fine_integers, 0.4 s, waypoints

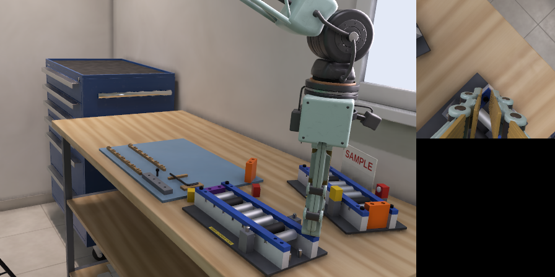R 994 -487 80, 0 0 -100, -80 -60 0, 15. Base. Camera 421 -951 429, 55 79 -27, 83 -56 6
99405,-48735,7968,28077,-14072,-9,1467,0,0,0

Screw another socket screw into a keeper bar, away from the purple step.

99369,-48727,7966,29686,-10247,-7,0,-23,-6,1
